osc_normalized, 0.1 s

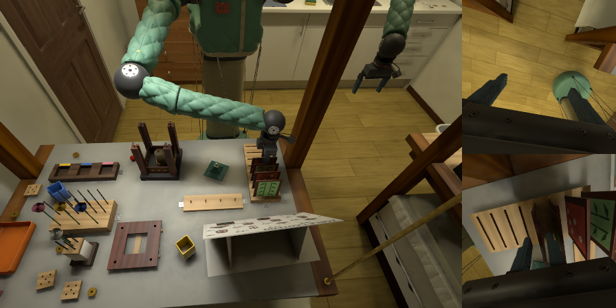R 713 88 136, 0 0 -100, 100 -5 0, 26. L 479 598 284, 0 0 -100, 0 -100 0, 110. Base. Camera 1317 -161 937, -62 10 -78, 12 99 3

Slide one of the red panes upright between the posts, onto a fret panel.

[0.000, 0.000, 0.000, 0.000, 0.000, 0.000, 1.00, 0.000, 0.000, 0.000, 0.000, 0.000, 0.000, -1.00, 0.000, 0.000, 0.000]
